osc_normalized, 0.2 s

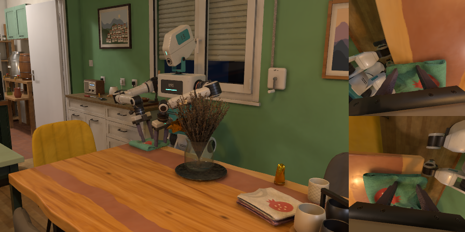R 398 22 790, -10 30 -95, -99 10 13, 64. L 411 148 788, -16 -26 -95, 99 -10 -14, 63. Base. Camera 1766 1462 1342, -73 -65 -20, -66 75 0

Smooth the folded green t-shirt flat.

[-0.021, 0.004, 0.000, -0.005, -0.023, 0.000, -0.06, -0.021, 0.003, -0.002, -0.004, -0.026, 0.000, -0.04, 0.000, 0.000, 0.000]
